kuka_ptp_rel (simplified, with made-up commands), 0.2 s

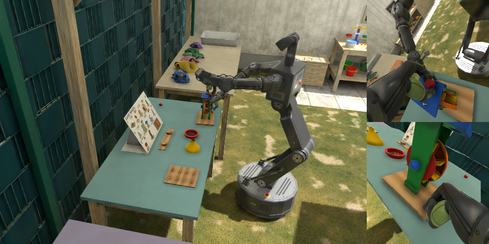R joints 75 -1 -119 54 125 -14 -12, 526 146 26, -15 28 -95, 67 74 12, 0, tips 21 44 80, 18 42 122, 6 44 75, -10 40 66, -22 38 60. L joints 95 45 -103 73 134 -78 -87, 503 225 227, 0 -1 -100, 29 96 -1, 23, tips 15 -27 124, 24 -65 126, 6 -66 125, -10 -42 56, -22 -41 51. Torso joints 464. Base. Camera -571 2114 1282, 49 -70 -52, -81 -59 2

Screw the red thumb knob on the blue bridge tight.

R: PTP_REL {A1 -0.03, A2 -0.01, A3 0.05, A4 -0.05, A5 0.00, A6 -0.04, A7 -0.05}
L: PTP_REL {A1 0.17, A2 0.68, A3 -0.12, A4 0.94, A5 -0.29, A6 1.41, A7 2.47}
L: GRIP(34.4)
L: SET_thumb({thumb_x 0.4, thumb_y 4.8, thumb_z 0.2})
L: SET_index({index_x 0.3, index_y -6.6, index_z 0.1})
L: SET_middle({middle_x 0.0, middle_y -6.4, middle_z 0.1})
L: SET_ring({ring_x 0.2, ring_y 0.5, ring_z 3.1})
L: SET_little({little_x -0.7, little_y 0.2, little_z 2.3})
